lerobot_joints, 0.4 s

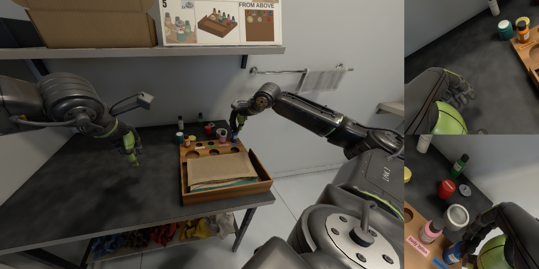R joints 84 89 -70 108 74 -71 34, 449 -470 101, 3 1 -100, 97 -23 2, 13, tips 14 33 125, 24 61 125, 6 61 125, -10 43 56, -22 42 51. L joints 130 15 -109 101 -79 61 -108, 438 -46 160, -16 -6 -99, -96 25 14, 46, tips 15 -16 124, 21 -77 125, 4 -78 125, -13 -78 122, -28 -80 109. Torso joints 239. Base. Head -33 35. Camera 94 -51 444, 68 -45 -58, -55 -84 0
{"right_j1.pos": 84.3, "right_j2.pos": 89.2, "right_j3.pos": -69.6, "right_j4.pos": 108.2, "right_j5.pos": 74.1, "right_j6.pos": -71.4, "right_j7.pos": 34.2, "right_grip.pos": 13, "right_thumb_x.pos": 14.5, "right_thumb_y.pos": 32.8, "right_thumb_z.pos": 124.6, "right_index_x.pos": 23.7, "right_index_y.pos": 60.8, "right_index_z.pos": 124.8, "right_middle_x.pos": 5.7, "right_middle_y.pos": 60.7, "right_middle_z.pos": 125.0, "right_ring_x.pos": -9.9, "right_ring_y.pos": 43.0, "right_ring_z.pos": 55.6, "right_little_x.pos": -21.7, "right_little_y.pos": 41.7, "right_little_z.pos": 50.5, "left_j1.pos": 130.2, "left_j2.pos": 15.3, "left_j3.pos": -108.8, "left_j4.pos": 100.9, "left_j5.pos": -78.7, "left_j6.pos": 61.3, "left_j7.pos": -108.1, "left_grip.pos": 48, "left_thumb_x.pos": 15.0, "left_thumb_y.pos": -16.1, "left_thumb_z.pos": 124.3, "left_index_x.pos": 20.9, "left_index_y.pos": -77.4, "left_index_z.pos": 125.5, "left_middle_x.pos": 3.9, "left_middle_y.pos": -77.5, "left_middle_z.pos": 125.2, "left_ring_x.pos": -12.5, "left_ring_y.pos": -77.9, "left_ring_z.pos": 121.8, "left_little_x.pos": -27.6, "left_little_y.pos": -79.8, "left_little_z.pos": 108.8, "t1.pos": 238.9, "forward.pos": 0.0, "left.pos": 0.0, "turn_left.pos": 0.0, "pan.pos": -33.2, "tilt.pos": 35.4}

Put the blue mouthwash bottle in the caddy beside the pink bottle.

{"right_j1.pos": 83.3, "right_j2.pos": 89.6, "right_j3.pos": -70.2, "right_j4.pos": 108.8, "right_j5.pos": 73.5, "right_j6.pos": -69.8, "right_j7.pos": 34.9, "right_grip.pos": 0, "right_thumb_x.pos": 15.2, "right_thumb_y.pos": 47.4, "right_thumb_z.pos": 120.3, "right_index_x.pos": 22.6, "right_index_y.pos": 55.0, "right_index_z.pos": 123.0, "right_middle_x.pos": 5.6, "right_middle_y.pos": 53.1, "right_middle_z.pos": 121.5, "right_ring_x.pos": -10.2, "right_ring_y.pos": 42.4, "right_ring_z.pos": 55.9, "right_little_x.pos": -21.3, "right_little_y.pos": 41.7, "right_little_z.pos": 50.5, "left_j1.pos": 130.2, "left_j2.pos": 15.3, "left_j3.pos": -108.8, "left_j4.pos": 100.9, "left_j5.pos": -78.7, "left_j6.pos": 61.3, "left_j7.pos": -108.1, "left_grip.pos": 48, "left_thumb_x.pos": 15.1, "left_thumb_y.pos": -15.9, "left_thumb_z.pos": 124.4, "left_index_x.pos": 20.8, "left_index_y.pos": -78.1, "left_index_z.pos": 124.9, "left_middle_x.pos": 4.0, "left_middle_y.pos": -77.9, "left_middle_z.pos": 125.3, "left_ring_x.pos": -12.8, "left_ring_y.pos": -77.5, "left_ring_z.pos": 121.9, "left_little_x.pos": -27.8, "left_little_y.pos": -79.3, "left_little_z.pos": 109.0, "t1.pos": 238.9, "forward.pos": 0.0, "left.pos": 0.0, "turn_left.pos": 0.0, "pan.pos": -33.1, "tilt.pos": 35.4}
